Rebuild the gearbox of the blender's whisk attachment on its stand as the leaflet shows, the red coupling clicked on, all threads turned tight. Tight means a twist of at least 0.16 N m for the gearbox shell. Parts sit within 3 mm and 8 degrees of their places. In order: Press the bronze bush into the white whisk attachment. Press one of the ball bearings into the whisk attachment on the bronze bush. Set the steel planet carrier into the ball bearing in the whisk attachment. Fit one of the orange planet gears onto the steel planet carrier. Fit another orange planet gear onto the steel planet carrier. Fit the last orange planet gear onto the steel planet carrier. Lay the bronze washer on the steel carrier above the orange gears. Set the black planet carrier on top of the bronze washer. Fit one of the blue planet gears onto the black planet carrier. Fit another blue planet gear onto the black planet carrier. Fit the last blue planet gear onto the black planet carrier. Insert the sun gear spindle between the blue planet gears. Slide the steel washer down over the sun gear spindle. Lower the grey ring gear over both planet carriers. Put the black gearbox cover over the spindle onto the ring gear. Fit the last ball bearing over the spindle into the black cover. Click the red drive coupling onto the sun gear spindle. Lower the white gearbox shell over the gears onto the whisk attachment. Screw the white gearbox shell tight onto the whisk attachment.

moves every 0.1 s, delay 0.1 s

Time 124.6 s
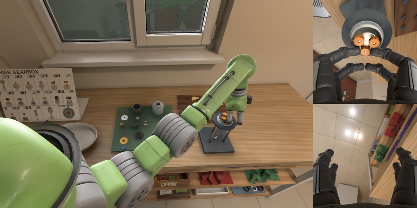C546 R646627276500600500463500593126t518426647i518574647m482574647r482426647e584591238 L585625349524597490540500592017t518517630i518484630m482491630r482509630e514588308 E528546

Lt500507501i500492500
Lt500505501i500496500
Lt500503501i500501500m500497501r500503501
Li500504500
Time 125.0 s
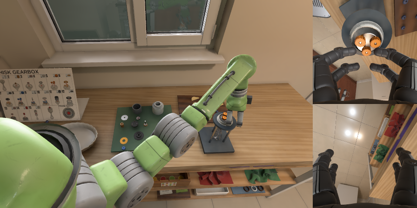C546 R646627276500600500463500593126t518426647i518574647m482574647r482426647e584591238 L585625349524597490540500592032t518524630i518477630m482481630r482519630e514588308 E528546

Lt500501501
Lt500500501
Lt500499501
hold
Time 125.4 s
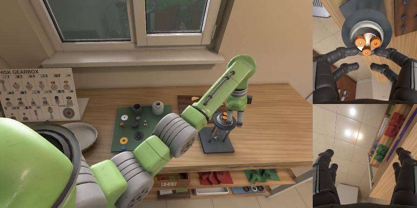C546 R646627276500600500463500593126t518426647i518574647m482574647r482426647e584591238 L585625349524597490540500592028t518524631i518480630m482480631r482520631e514588308 E528546

Lt500498501
L498498499t500503500i500496500m500496500r500504500
L494492500500498500500t500506500i500494500m500494500r500506500
L489486501500496500500t500505500
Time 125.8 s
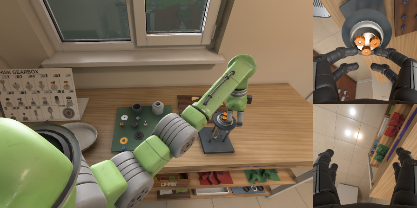C546 R646627276500600500463500593126t518426647i518574647m482574647r482426647e584591238 L585624349524597490539500592031t518525631i518478630m482479631r482522631e514588308 E528546

L478487502501492501500t500500499
L467493503501487502500
L460500505500484503500t500498500m500499500r500501500
L458506505500483503500e476513493
